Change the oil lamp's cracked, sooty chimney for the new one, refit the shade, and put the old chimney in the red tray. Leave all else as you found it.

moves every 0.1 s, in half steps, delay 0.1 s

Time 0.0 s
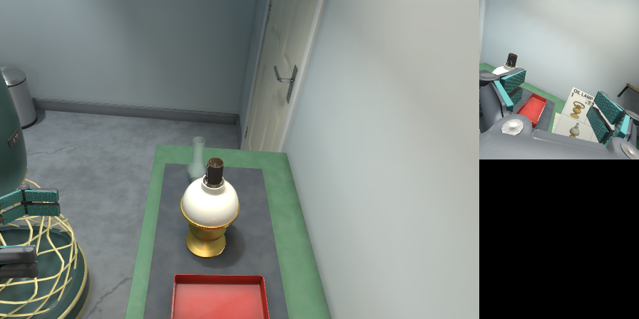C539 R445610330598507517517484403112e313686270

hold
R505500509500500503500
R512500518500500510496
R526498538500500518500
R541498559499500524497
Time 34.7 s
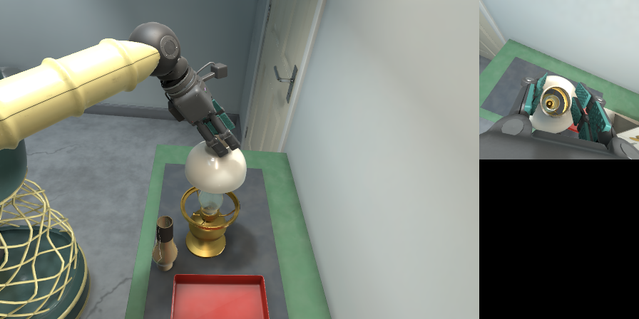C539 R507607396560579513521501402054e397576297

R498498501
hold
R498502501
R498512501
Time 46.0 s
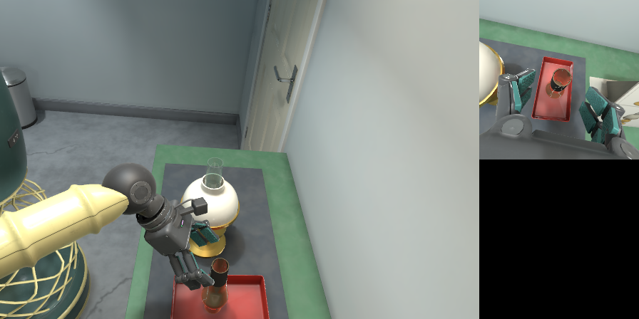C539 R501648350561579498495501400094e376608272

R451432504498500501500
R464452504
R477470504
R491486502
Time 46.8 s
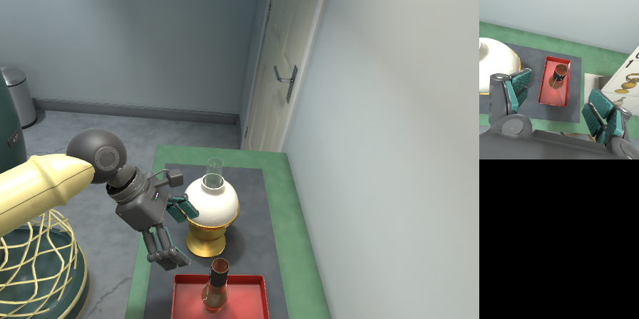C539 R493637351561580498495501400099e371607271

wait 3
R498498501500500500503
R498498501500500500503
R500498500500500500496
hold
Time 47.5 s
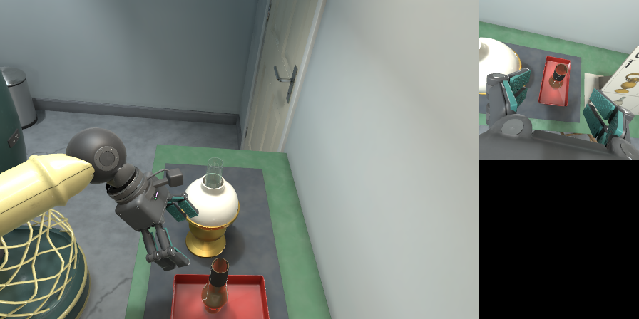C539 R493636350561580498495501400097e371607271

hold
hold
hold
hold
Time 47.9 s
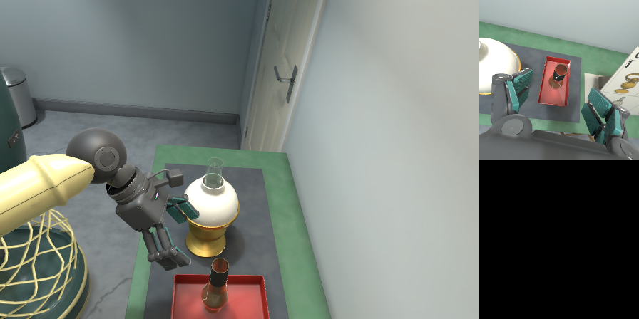C539 R493636350560580498495501400096e371607271

hold
hold
hold
hold
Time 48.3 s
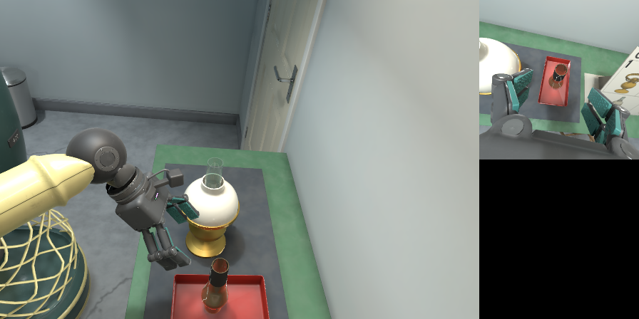C539 R493636350560580498495501400096e371607271

done
